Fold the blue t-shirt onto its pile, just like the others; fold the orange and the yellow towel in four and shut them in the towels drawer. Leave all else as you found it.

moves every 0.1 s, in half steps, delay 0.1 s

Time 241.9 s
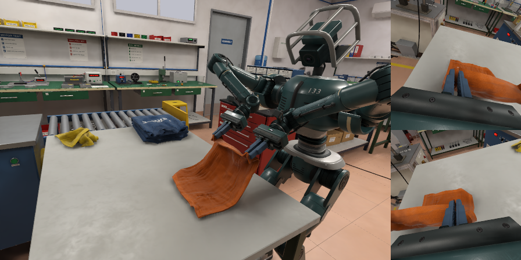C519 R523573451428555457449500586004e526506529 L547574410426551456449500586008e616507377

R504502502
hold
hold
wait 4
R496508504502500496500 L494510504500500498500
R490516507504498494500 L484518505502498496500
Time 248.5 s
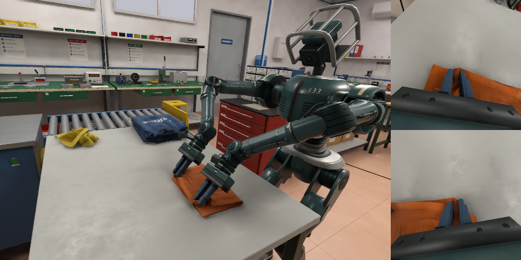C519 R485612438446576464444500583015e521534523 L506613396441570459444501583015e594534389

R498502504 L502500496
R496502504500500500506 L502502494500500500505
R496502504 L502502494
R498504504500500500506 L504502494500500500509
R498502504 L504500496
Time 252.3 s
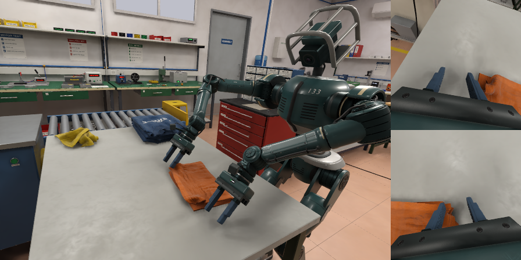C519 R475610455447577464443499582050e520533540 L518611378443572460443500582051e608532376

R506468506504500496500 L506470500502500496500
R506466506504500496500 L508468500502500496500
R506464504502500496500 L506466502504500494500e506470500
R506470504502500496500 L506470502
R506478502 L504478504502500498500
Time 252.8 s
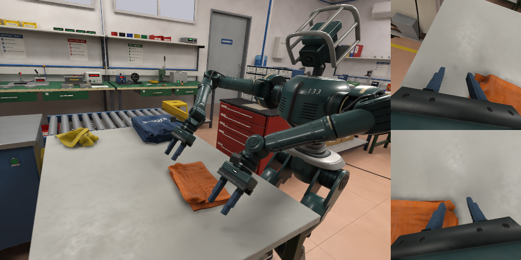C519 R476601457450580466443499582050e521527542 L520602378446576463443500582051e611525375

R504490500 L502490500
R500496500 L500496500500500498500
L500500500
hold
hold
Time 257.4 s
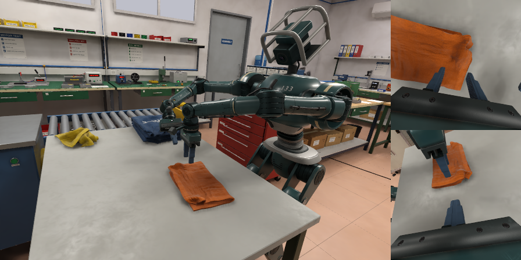C519 R480598487530564430408500461000e506542584 L497606456500600499461500592051e559532419

L500526500
hold
hold
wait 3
L500502500
L500506500
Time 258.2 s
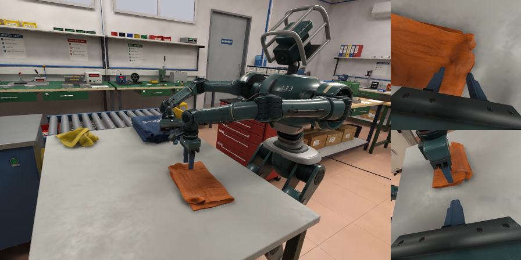C519 R480598487531564430408500460000e506541583 L497611456500600500461500592051e559536420

L500508500
L500506500
L500506500
L500506500
L500506500
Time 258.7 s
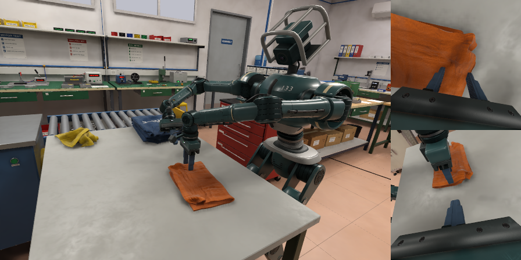C519 R480598487531564430408500460000e506541583 L497613456500600500461500592051e559537420

L500506500
L500506500
L500506500
L500506500
hold
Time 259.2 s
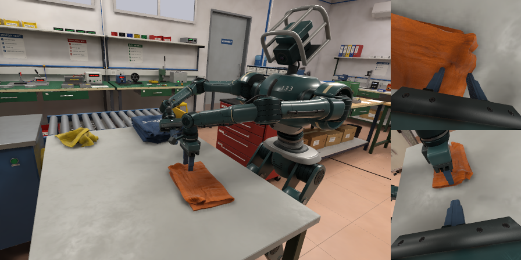C519 R480598487531564430408500460000e506541584 L497614456500600500461500592051e559538421

L500504500
hold
L500506500
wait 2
L500504500500500500494
L502506498
L502506496500500500492
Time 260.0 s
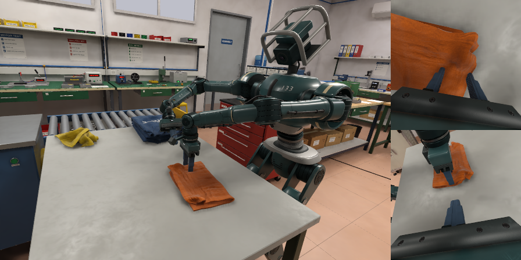C519 R480598487531564430408500460000e506541583 L497615456500600500461500592049e559538421

L502506494
L502506494500500500495
L504506494
L504506494500500500495
L504506492
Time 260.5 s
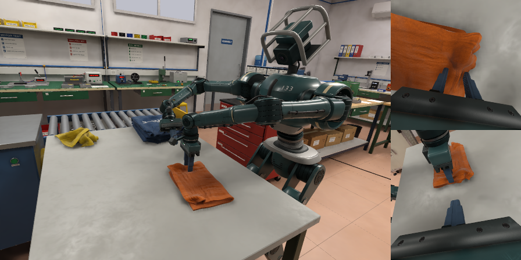C519 R480598487531564430408500460000e506541583 L497615455499600500461500592036e559538420

L502506492500500498495
L502506492
L502506494500500500495
L504506494500500500500
L504506494500500500494
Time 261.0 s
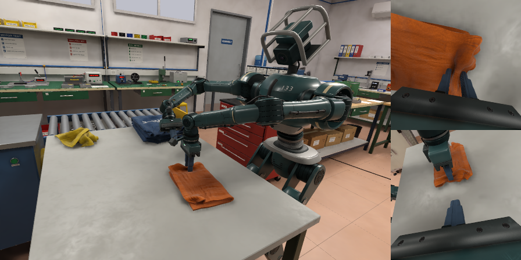C519 R480598487531564430408500460000e506541583 L498615454500600500461500592022e560538418

L502506492
L502506494500500498495
L502506492
L504506492500500500493
L504506492500500500493
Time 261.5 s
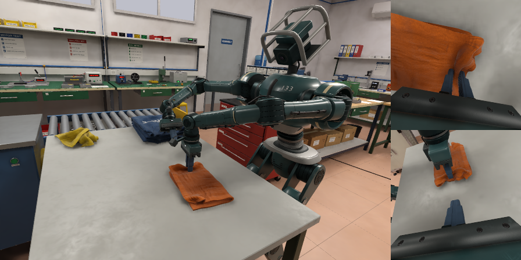C519 R480598487531564430408500460000e506541584 L498615453500600500461500592014e560537417

L502506492
hold
L502508496
hold
L502506498
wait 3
L502494494502500500500
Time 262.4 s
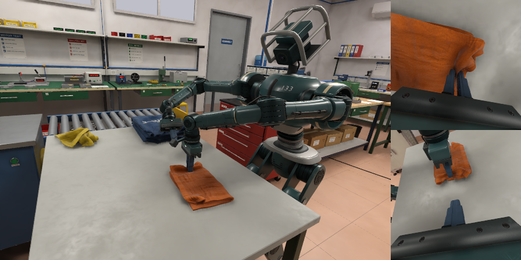C519 R480598487531564430408500460000e506541583 L499615452500600500461500592008e560537416

L507488488506500502500
L509478482510498505500
R500500500 L509466480514498505500
L509460478516500507500
L509462476518500507500
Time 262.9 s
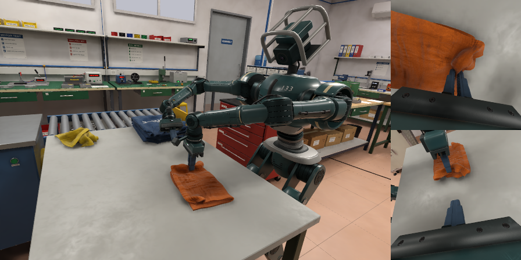C519 R480598487531564430408500460000e506541583 L500611449497600505461494592007e564535409

L510464473520500507500
L512466473520500507500
L514472469520500509500
L514478467522500509500
L516486463524500509500
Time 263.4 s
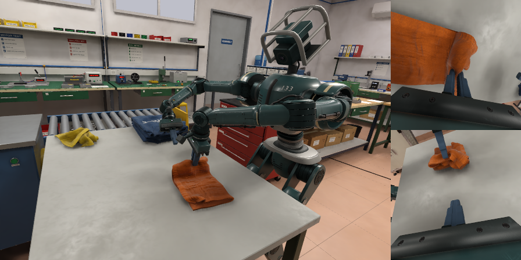C519 R480598487531564430408500460000e506541584 L503601442489597524462474589007e574533395

L516488461524500509500
L516494461524500509500
L516500461524500509500
L518508461524500509500
L516514461524500509500
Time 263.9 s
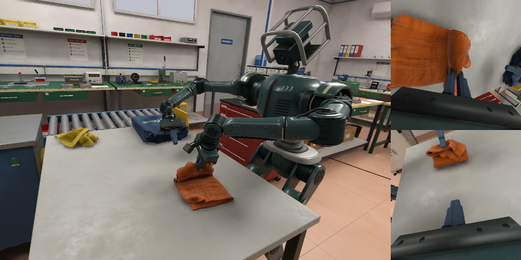C519 R480598487531564430408500460000e506541584 L508599431481588544466452581007e588539383

L516520463524500509500
L514526465522500509500
L514528469518500507500
L512530473514500507500
L509528480512500505500
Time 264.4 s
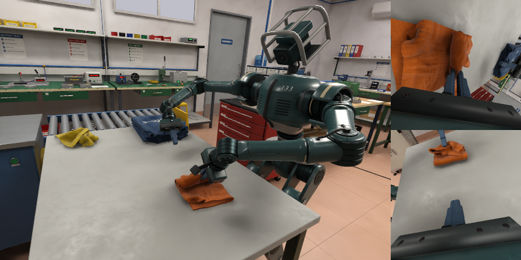C519 R480598487531564430408500460000e506541584 L512604421475576560470435570006e599549378

L505522486508500502500
L502512494504500502500
hold
hold
hold
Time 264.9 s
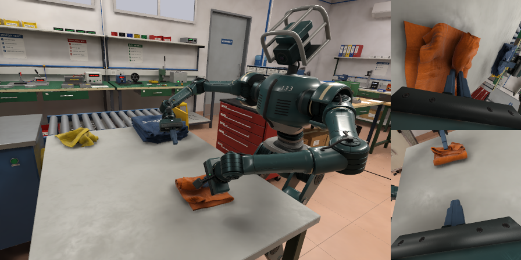C519 R480598487531564430408500460000e506541584 L513609418472571565472430565006e601554378

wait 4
R505500490
R511502479498500500500 L500498500
R520502465496500500500
R524502457496500498500 L500498498502500500500
R527502451496500498500
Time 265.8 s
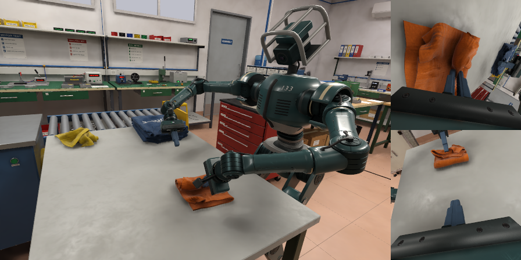C519 R483599482531563428408500460000e505542582 L513608418472571565472430565006e601554378

R527504449496500498500
R527504451496500498500 L500498500
R525502451496500498500
R525502451496500500500 L500498498502500500500
R525504451496500500500e490500471
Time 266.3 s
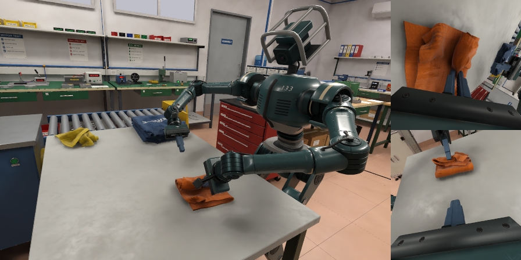C519 R489599470532560427408500460000e502544575 L513608418472571565472429565006e601554378

R525506451496500498500 L502500498
R525504449494500498500 L502500498
R525504451
R523504451496500500500 L500500498
R523504451496500498500 L500500496502500500500
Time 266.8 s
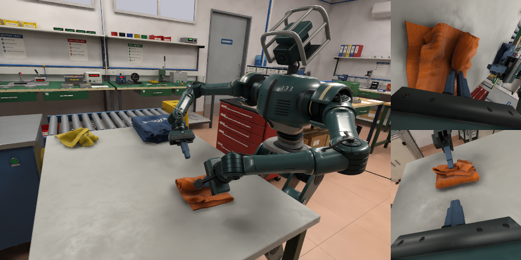C519 R497600455533556424408500460000e499546566 L513608418472570566472429564006e602554378

R525504451496502498500
R525504449496502498500 L502500498
R525504449496500500500 L502500496
R523504443 L502502494
R526504439e495496442 L502502494
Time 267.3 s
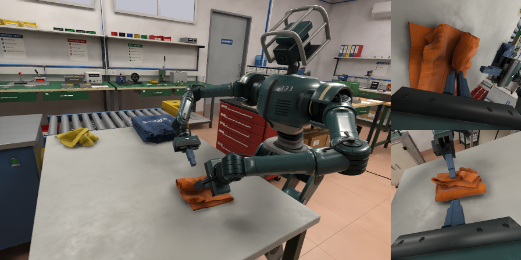C519 R503602441534553422408500460000e498549555 L514608417472570566472428564006e602554378

R525504443 L502502492
R519506453 L502502492
R512518471
R507530486
R502534494
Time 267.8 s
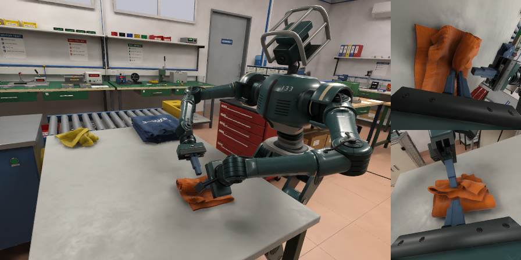C519 R508605429534553422408500460000e497550542 L514608415472570566472428564006e603554377

R502532498
R500520500
hold
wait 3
R500504500
hold
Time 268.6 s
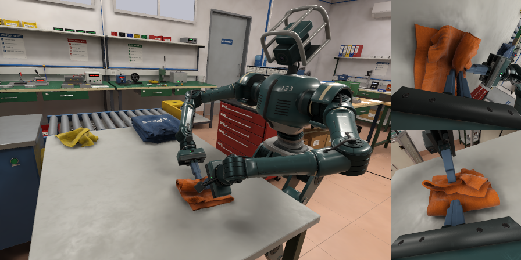C519 R508610429533553422408500460000e498554541 L514608415472570566472428564006e603554377

R500504500
hold
R500504500
R500506500
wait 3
R500506502
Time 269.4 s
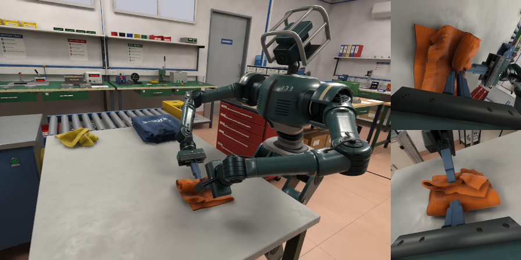C519 R508610429533553422408500460000e499555541 L514608415472570566472428564006e603554377

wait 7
L500500500500500500505
L500500498498500500514
L500498498
L500496498496500500516
L500494496
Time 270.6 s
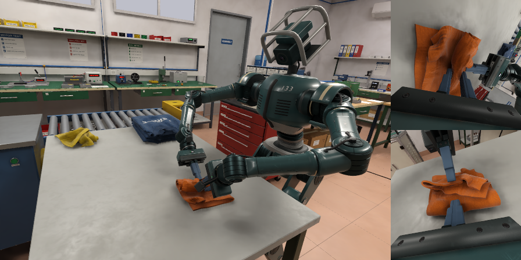C519 R508610429533553422408500460000e499555541 L514608415472570566472429564020e603554377

L500492494494500498507
L502488492486500493500
L502484492480500491503
L503478490478500491500
L505474486476500491503
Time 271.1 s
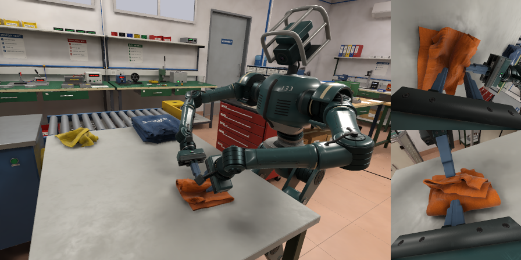C519 R508610429533553422408500460000e499555541 L515605413475577558470437571039e602549377

L507468484476500491500
L507466484478500491500
L507472484482500491500e490458501
L505478488486500493500e496470502
L502488494e500486500
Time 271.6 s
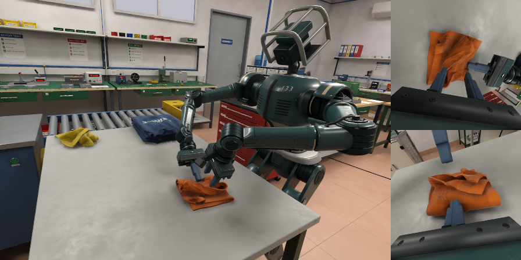C519 R508610429533553422408500460000e499555541 L517597409482589542465455582042e600539376

L500496498498500500503
hold
R500506500
hold
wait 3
L492500504502502500495
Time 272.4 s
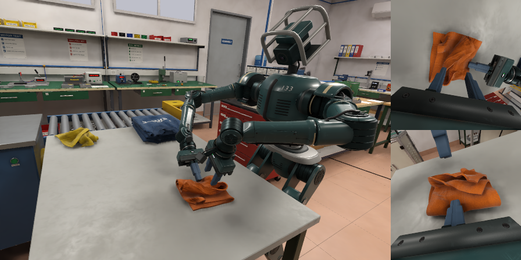C519 R508610429533553422408500460000e499555541 L517596409483591539465458583045e600537376

L484496507502502500486
L473494512
L467492514502500500487
L465492516504502500500
L467494518504502500491
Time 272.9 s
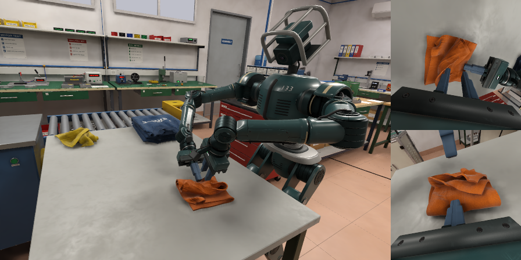C519 R508610429533553422408500460000e499555541 L512594411483590540465456583023e595537379

L469498518
L471500518502500502494
L473500520
L475498521504502500494
L477500525504502500500
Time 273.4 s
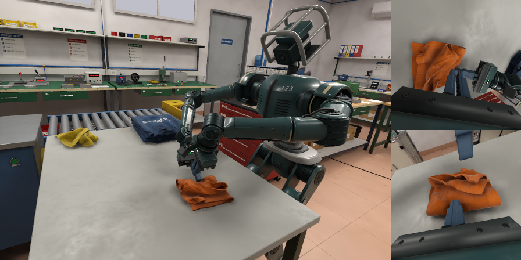C519 R508610428533553422408500460000e499555541 L504594416483589542466454582006e587538384

L477502525
L478506527502500502500
L478510531
L478518531502500502500
L480520531504500502500
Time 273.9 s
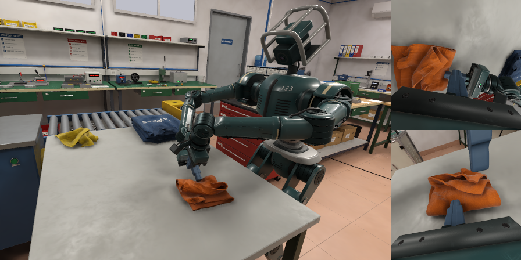C519 R508610429533553422408500460000e499555541 L498594423483588545468452581000e581540388

L485524525
L489526517
L494530508
L496536500502500502500
L500538496
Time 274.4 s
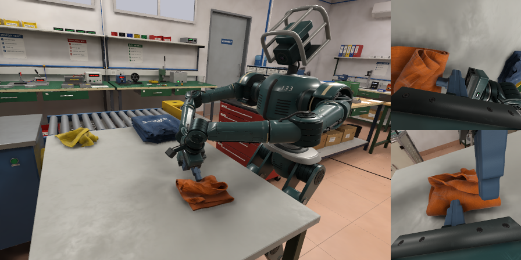C519 R508610429533553422408500460000e499555541 L494601429482587546468450581000e577544392

L502536494500500500500
R500506502 L505524488492498496500
L507512482486498493500
L510502473480500491500
L514502465479500489500
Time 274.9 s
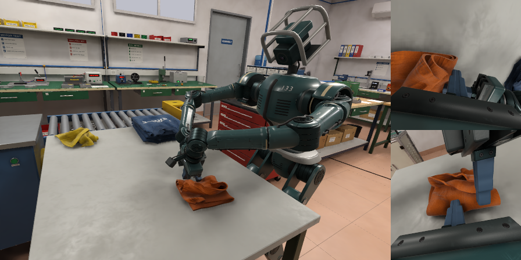C519 R508610429533553422408500460000e499555541 L495608427483588544467453582000e577546393

L514502463477500489500
L512502463476500491500
L512500465474500491500
L512500465473498490500
L512500467473498488500
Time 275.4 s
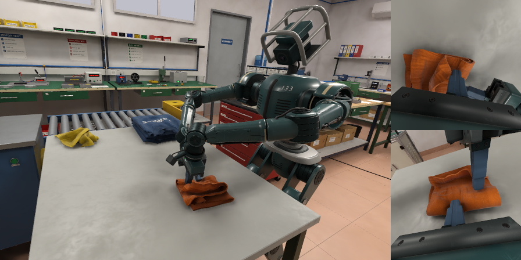C519 R508610429533553422408500460000e499555541 L499609417492597523463476590000e575540394

L510502467475500489500
L508500472478500493500
L505500480484500495500
L503500490
L500500498498500498500
